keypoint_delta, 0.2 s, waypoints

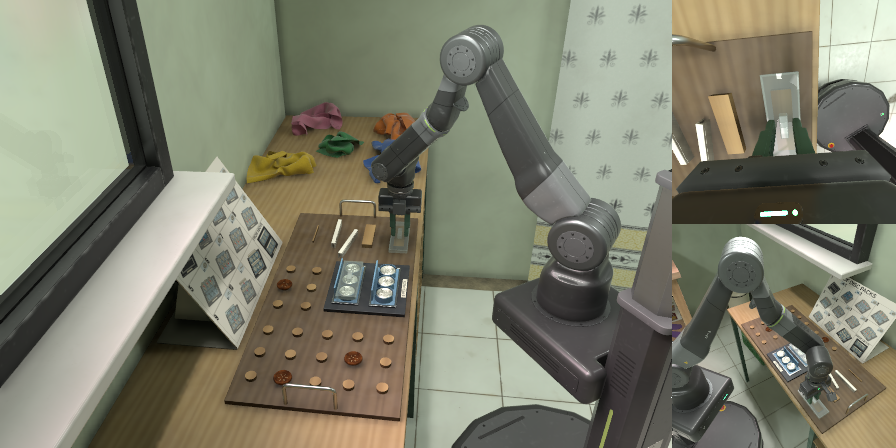R 131 898 1371, 0 100 0, 99 0 -16, 24. Base. Camera 938, -3 53 84, 100 5 0

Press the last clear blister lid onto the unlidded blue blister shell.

R500500500500499500500499501 B500500499
